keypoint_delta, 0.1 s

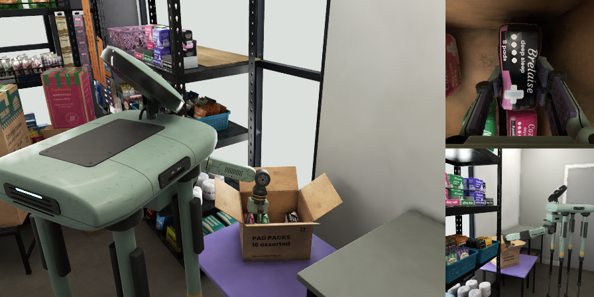R 114 987 1339, -16 96 -25, -98 -17 -3, 43. Base. Camera 1641, -1 40 92, 100 2 0

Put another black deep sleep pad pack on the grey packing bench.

R503452502498499499507502500 B500500500
